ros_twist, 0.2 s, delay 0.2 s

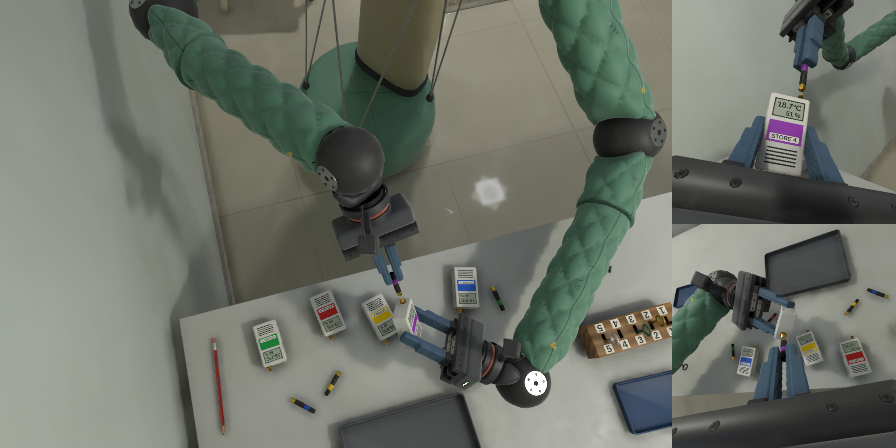R 668 525 223, 20 60 -78, 86 -48 -16, 7. L 696 599 147, 27 -95 19, -83 -32 -46, 44. Camera 845 559 923, -25 -21 -95, -65 76 0

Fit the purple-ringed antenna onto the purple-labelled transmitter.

right_twist: {linear: {x: 0.005, y: 0.011, z: -0.011}, angular: {x: 0.00, y: 0.00, z: 0.00}}
right_gripper: {position: 0.000}
left_twist: {linear: {x: 0.000, y: 0.000, z: 0.000}, angular: {x: 0.00, y: 0.00, z: 0.00}}
left_gripper: {position: 0.034}
